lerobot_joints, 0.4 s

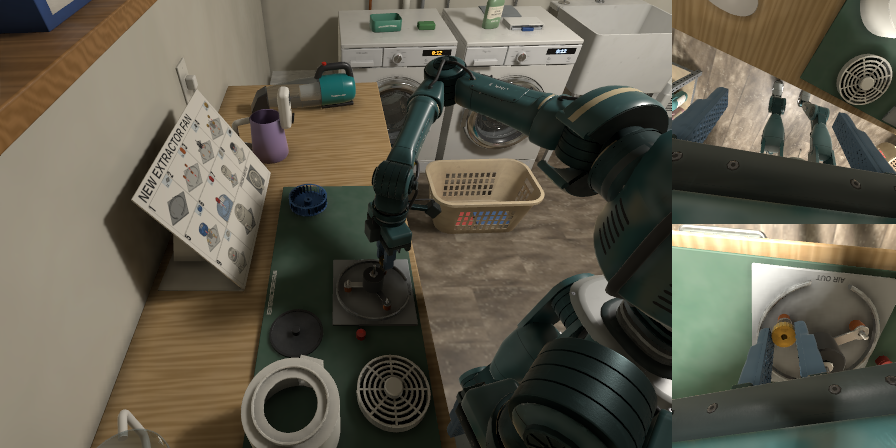R joints 88 69 -101 121 -97 79 -131, 375 -287 64, 0 1 -100, -7 100 1, 23. L joints 115 41 -99 100 -70 94 -122, 449 172 261, 0 0 -100, 0 -100 0, 110. Torso joints 465. Base. Camera 605 225 709, -17 -69 -70, -97 25 -2
{"right_j1.pos": 87.7, "right_j2.pos": 68.6, "right_j3.pos": -100.9, "right_j4.pos": 120.5, "right_j5.pos": -97.2, "right_j6.pos": 79.0, "right_j7.pos": -131.4, "right_grip.pos": 21, "left_j1.pos": 115.2, "left_j2.pos": 40.7, "left_j3.pos": -99.5, "left_j4.pos": 99.9, "left_j5.pos": -70.2, "left_j6.pos": 93.8, "left_j7.pos": -121.6, "left_grip.pos": 100, "t1.pos": 465.0, "forward.pos": 0.0, "left.pos": 0.0, "turn_left.pos": 0.0}

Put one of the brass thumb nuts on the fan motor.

{"right_j1.pos": 86.5, "right_j2.pos": 68.2, "right_j3.pos": -101.4, "right_j4.pos": 120.0, "right_j5.pos": -98.3, "right_j6.pos": 77.8, "right_j7.pos": -131.3, "right_grip.pos": 12, "left_j1.pos": 115.2, "left_j2.pos": 40.7, "left_j3.pos": -99.5, "left_j4.pos": 99.9, "left_j5.pos": -70.2, "left_j6.pos": 93.8, "left_j7.pos": -121.6, "left_grip.pos": 100, "t1.pos": 465.0, "forward.pos": -0.1, "left.pos": 0.0, "turn_left.pos": 0.0}
